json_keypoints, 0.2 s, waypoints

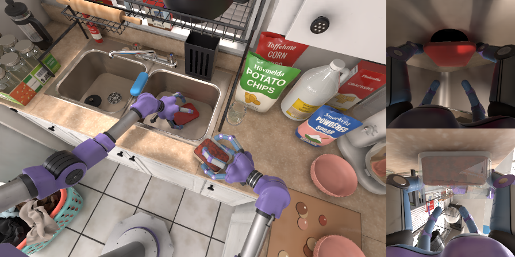R 639 -227 1001, 32 89 -33, -59 46 67, 102, tips 0 -75 178, 88 3 178, 0 47 176, -48 0 176. L 852 28 794, 52 -37 -77, -4 89 -46, 124, tips 0 86 179, 88 -6 179, 0 -58 177, -58 0 177. Camera 372 -249 1714, 40 17 -90, 43 -90 2
{"right": {"points": [600.9, -333.8, 1040.1, 675.2, -255.3, 959.9, 603.7, -199.3, 1041.2], "thumb": [0.0, -74.8, 178.4], "index": [87.6, 3.2, 178.5], "middle": [0.0, 46.7, 176.0], "ring": [-47.7, 0.0, 176.3]}, "left": {"points": [788.7, 72.7, 885.6, 848.8, 92.3, 760.7, 854.5, -35.7, 826.5], "thumb": [0.0, 86.1, 178.7], "index": [87.9, -5.6, 178.6], "middle": [0.0, -57.6, 177.2], "ring": [-57.6, 0.0, 177.2]}}

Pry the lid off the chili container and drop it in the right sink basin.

{"right": {"points": [602.7, -337.2, 1055.4, 673.4, -255.6, 980.7, 611.0, -206.2, 1051.7], "thumb": [0.0, -66.8, 178.0], "index": [73.1, -3.8, 179.3], "middle": [0.0, 46.4, 175.9], "ring": [-47.1, 0.0, 176.1]}, "left": {"points": [788.6, 72.5, 885.9, 848.5, 92.5, 760.9, 854.5, -36.0, 826.6], "thumb": [0.0, 87.2, 178.7], "index": [89.0, -5.7, 178.6], "middle": [0.0, -58.6, 177.2], "ring": [-58.6, 0.0, 177.2]}}
